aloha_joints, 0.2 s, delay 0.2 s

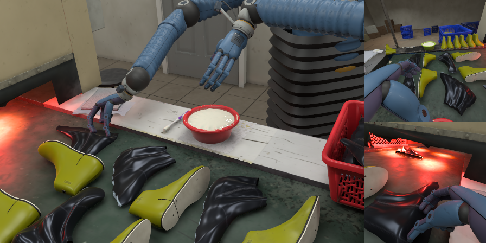R joints 81 4 -98 60 -148 58 -52, 971 178 766, 36 43 -83, 79 -61 2, 51, tips 15 8 144, 24 74 142, 6 74 142, -9 31 71. L joints 109 78 -104 136 -136 86 -41, 622 401 1022, 53 -25 -81, -40 -92 2, 116, tips 15 50 122, 23 -135 125, 6 -135 125, -11 -135 120. Torso joints 332. Camera 887 1419 1452, -15 -86 -49, -97 21 -7
[1.907, 1.354, -1.819, 2.367, -2.370, 1.496, -0.708, 1.00, 0.015, 0.050, 0.122, 0.023, -0.135, 0.125, 0.006, -0.135, 0.125, -0.011, -0.135, 0.120, 1.410, 0.064, -1.704, 1.053, -2.577, 1.018, -0.905, 0.44, 0.015, 0.008, 0.144, 0.024, 0.074, 0.142, 0.006, 0.074, 0.142, -0.009, 0.031, 0.071, 0.332]

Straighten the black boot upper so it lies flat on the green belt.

[1.907, 1.354, -1.818, 2.367, -2.370, 1.496, -0.708, 1.00, 0.015, 0.050, 0.121, 0.023, -0.135, 0.125, 0.006, -0.135, 0.125, -0.011, -0.135, 0.121, 1.424, 0.073, -1.699, 1.075, -2.567, 1.033, -0.908, 0.43, 0.015, 0.009, 0.144, 0.024, 0.074, 0.142, 0.006, 0.073, 0.141, -0.009, 0.031, 0.071, 0.332]
